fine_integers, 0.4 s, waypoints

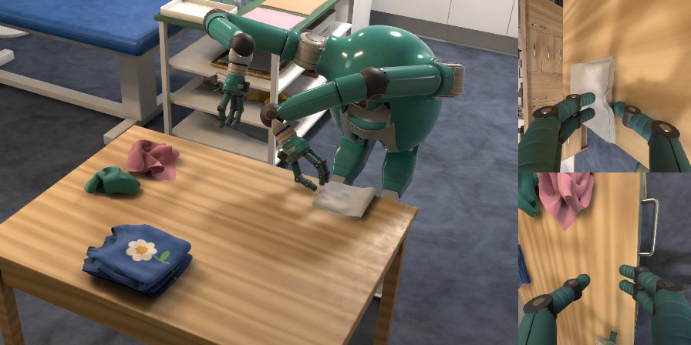R 548 -309 901, 42 0 -91, -91 1 -42, 39, tips 0 -28 146, 12 27 147, -12 27 147. L 589 12 812, 21 74 -64, -1 -65 -76, 24, tips 0 21 145, 12 -20 147, -12 -20 146. Base. Camera 2225 616 1978, -75 -36 -55, -45 89 2
54752,-30861,90150,-19718,19903,-4303,3876,0,-2842,14576,1152,2749,14675,-1152,2738,14713,58931,1226,81219,-22684,1221,-2317,2441,0,2117,14526,1152,-2030,14671,-1152,-2037,14649,0,0,0

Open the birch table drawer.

54746,-30857,90154,-19717,19899,-4300,3859,0,-2811,14572,1151,2727,14670,-1152,2712,14709,58460,-1463,84959,-24250,1267,-3182,2977,0,2455,14528,1151,-2338,14673,-1152,-2292,14653,0,-1,0
